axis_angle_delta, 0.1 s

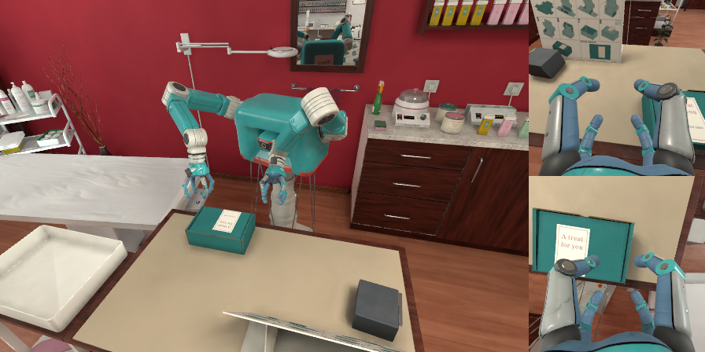R 532 -76 185, 28 14 -95, -30 -93 -23, 65, tips 0 -39 123, 40 0 123, 0 40 123, -40 0 123. L 431 193 198, 82 35 -45, 57 -53 63, 66, tips 0 40 123, 39 0 123, 0 -40 123, -40 0 123. Base. Camera 1094 604 817, -69 -46 -56, -53 85 -4

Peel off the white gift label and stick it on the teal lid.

right position: 1.0 -3.2 1.2; rotation: -0.94 0.33 -0.10 0.1; gripper: 6.6; thumb: 0.0 0.0 0.0; index: 0.0 0.0 0.0; middle: 0.0 0.0 0.0; ring: 0.0 0.0 0.0
left position: 0.5 1.6 0.9; rotation: 0.67 -0.19 0.72 0.1; gripper: 6.6; thumb: 0.0 -0.1 0.0; index: 0.0 0.0 0.0; middle: 0.0 0.0 0.0; ring: 0.0 0.0 0.0
base: 0.0 0.0 0.0
